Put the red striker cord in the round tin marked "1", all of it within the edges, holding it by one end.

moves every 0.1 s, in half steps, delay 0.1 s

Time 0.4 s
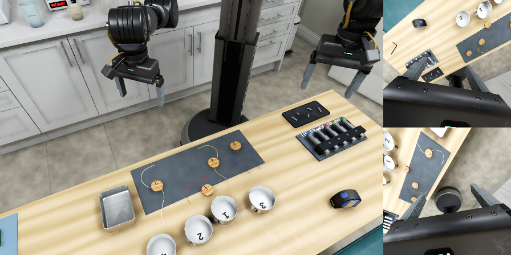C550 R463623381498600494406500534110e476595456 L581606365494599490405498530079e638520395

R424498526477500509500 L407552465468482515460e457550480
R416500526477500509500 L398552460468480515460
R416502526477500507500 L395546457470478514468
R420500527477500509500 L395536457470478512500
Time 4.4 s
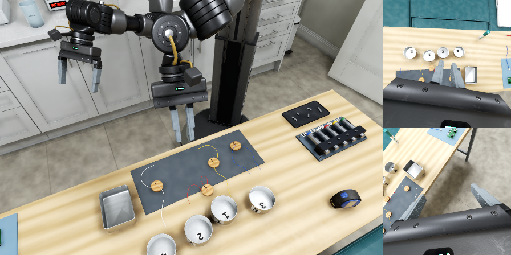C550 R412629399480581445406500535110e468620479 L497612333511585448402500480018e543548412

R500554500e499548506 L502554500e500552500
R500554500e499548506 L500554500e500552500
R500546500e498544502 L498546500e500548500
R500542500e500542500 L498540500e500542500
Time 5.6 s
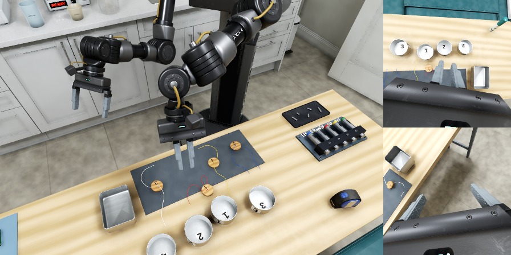C550 R412658399480581445406500534110e468648480 L497640333511585448402500480018e543576412

R500542500e500544500 L500544500e500544500
R500542500e500544500 L500542500e500542500
R500544500e500544500 L500542500e500544500
R502542500e500544500 L500542500e500542500
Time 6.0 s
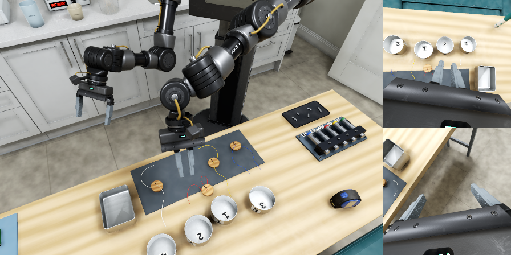C550 R411667399480581445406500535110e468657480 L497649333511585448402500480018e543585412

R500544502e500544500 L502546500e500544500
R500542500e500542500 L500542500e500542500
R500540500e500542500 L500540500e500542500
R500540500e500542500 L500540500e500542500
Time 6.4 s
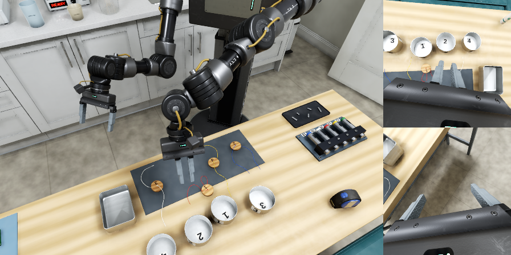C550 R411676399480581445406500535110e468666480 L497658333511585448402500480018e543594412

R500542502e500542500 L500542500e500542500
R500544500e500542500 L500544500e500544500
R500542500e500542500 L500542500e500542500
R500540500e500542498 L500540502e500542500
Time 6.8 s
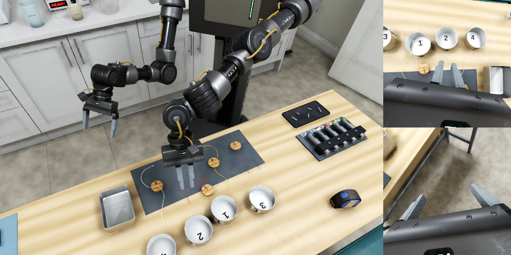C550 R411685399480581445406500535110e468674480 L497667333511585448402500480018e543603412

R500540500e500542498 L500538500e500540500
R502542500e500544500 L502542500e500544500
R502544500e500544502 L502546500e500544500
R500542500e500542500 L500542500e500542500
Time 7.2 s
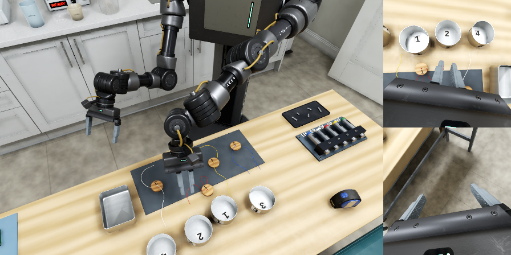C550 R412693399480581445406500535110e468683480 L497676333511585448402500480018e543612412

R500540500e500540498 L500538500e500540500
R500534502e501540496 L500534502e500538500
R500528502e503538493 L500530502e500532500
R500518500e501526494 L500520500e500522500
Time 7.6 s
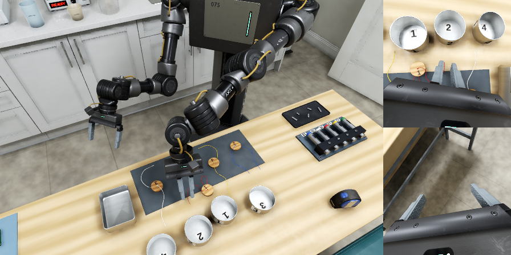C550 R411701399480581445406500535110e468692479 L497683333511585448402500480018e543620412

R502512500e500514498 L500512500
hold
hold
hold
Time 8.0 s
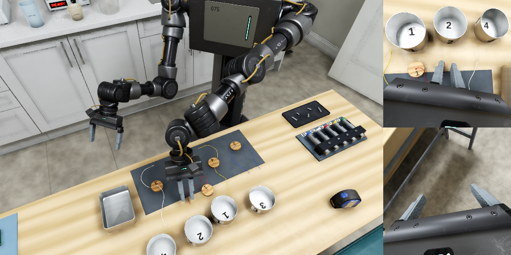C550 R412702399480581445406500535110e468693479 L497685333511585448402500480018e543621412

R500502500
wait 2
L502504502
R500500500 L502508502
L504512501e507512492
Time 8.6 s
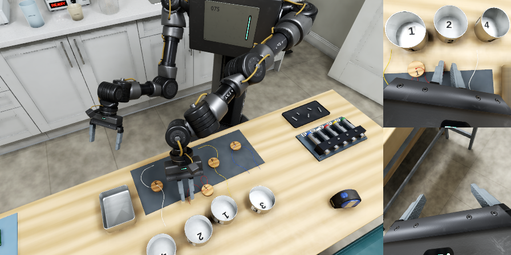C550 R412702399480581445406500535110e468693479 L497686333511585448402500480018e543622412

L504512501e509514492
L504512501e509516496
L502510500e507514494
L502512500
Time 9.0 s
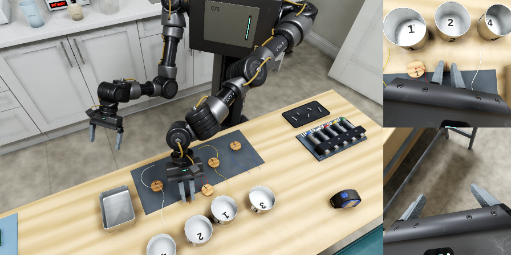C550 R412702399480581445406500535110e468693479 L498688333511585448402500480018e545625411

L500512500
L500512500
L500512500e504514499
L500500500e500500502
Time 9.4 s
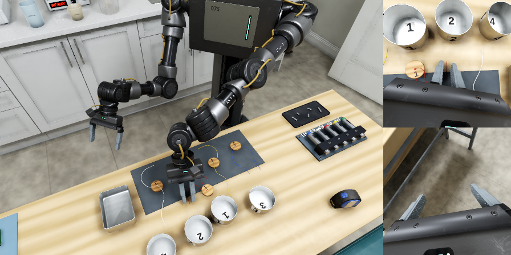C550 R412702399480581445406500535110e468693479 L498689333511585448402500480018e545626411

hold
hold
hold
hold
hold
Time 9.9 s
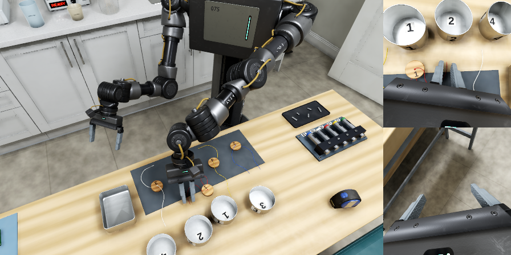C550 R412702399480581445406500535110e468693479 L498689333511585448402500480018e545626411

L498500502
L497500505500500500495e507512496
L497502505e511518494
L500504502e509514494
Le505508497
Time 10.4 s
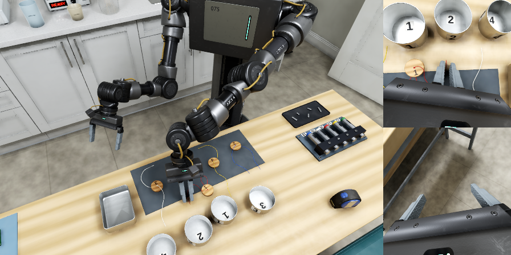C550 R412702399480581445406500535110e468693479 L497689334511585448402500480013e547628410

hold
hold
L502504500500500500487
hold
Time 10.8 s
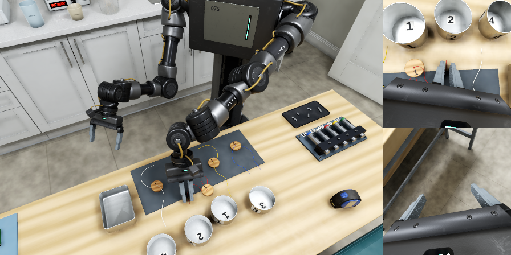C550 R412702399480581445406500535110e468693479 L497689334511585448402500480000e547629410

hold
hold
L502502500
L502494500
L506482501e516506488
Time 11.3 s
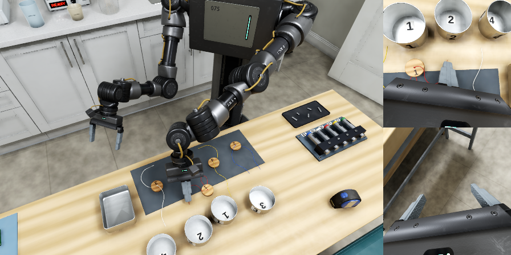C550 R412702399480581445406500535110e468693479 L497689334511585448402500480000e547629410

L516460507500506500500e543524472
L530446514500514500500e562530462
L546442517500522500500
L551442518500526500500
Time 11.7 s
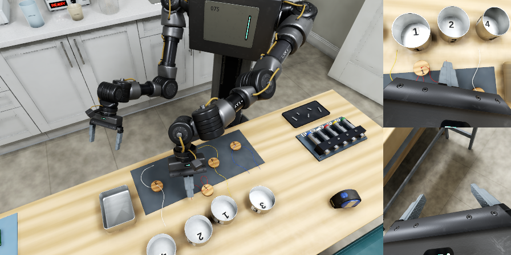C550 R412702399480581445406500535110e468693479 L501681336507584447401500486000e558634404

L546444517500526500500e531544493
L536444515498526500500e503550516
L531440512498526498500e478552531
L524430509498526498500e458538542
